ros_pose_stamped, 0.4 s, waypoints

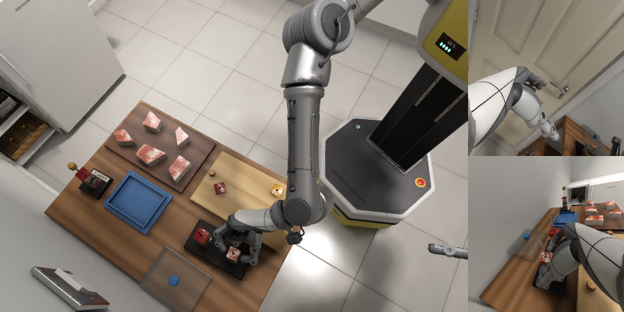R 838 -4 72, 66 29 -69, 41 -91 0, 22, tips 15 24 122, 17 77 124, 7 47 80, -11 43 71. L 582 283 240, 78 -51 -37, -55 -84 2, 104, tips 9 10 133, 25 -112 135, 7 -113 135, -11 -113 131. Camera 862 91 834, -22 -35 -91, -79 61 -5
right_pose: {position: {x: 0.8381, y: -0.0040, z: 0.0716}, orientation: {x: -0.900, y: -0.193, z: -0.383, w: 0.081}}
right_gripper: {position: 0.0220}
right_thumb: {thumb_x: 0.0153, thumb_y: 0.0240, thumb_z: 0.1220}
right_index: {index_x: 0.0169, index_y: 0.0771, index_z: 0.1241}
right_middle: {middle_x: 0.0070, middle_y: 0.0473, middle_z: 0.0799}
right_ring: {ring_x: -0.0105, ring_y: 0.0433, ring_z: 0.0712}
left_pose: {position: {x: 0.5821, y: 0.2826, z: 0.2402}, orientation: {x: 0.794, y: -0.229, z: 0.537, w: 0.169}}
left_gripper: {position: 0.1037}
left_thumb: {thumb_x: 0.0088, thumb_y: 0.0099, thumb_z: 0.1331}
left_index: {index_x: 0.0249, index_y: -0.1125, index_z: 0.1348}
left_middle: {middle_x: 0.0065, middle_y: -0.1125, middle_z: 0.1353}
left_ring: {ring_x: -0.0114, ring_y: -0.1132, ring_z: 0.1313}

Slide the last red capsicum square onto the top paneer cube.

right_pose: {position: {x: 0.7833, y: -0.1015, z: 0.0702}, orientation: {x: -0.880, y: -0.386, z: -0.253, w: 0.112}}
right_gripper: {position: 0.0218}
right_thumb: {thumb_x: 0.0154, thumb_y: 0.0238, thumb_z: 0.1221}
right_index: {index_x: 0.0169, index_y: 0.0772, index_z: 0.1240}
right_middle: {middle_x: 0.0071, middle_y: 0.0473, middle_z: 0.0800}
right_ring: {ring_x: -0.0105, ring_y: 0.0433, ring_z: 0.0706}
left_pose: {position: {x: 0.5820, y: 0.2822, z: 0.2403}, orientation: {x: 0.794, y: -0.230, z: 0.537, w: 0.168}}
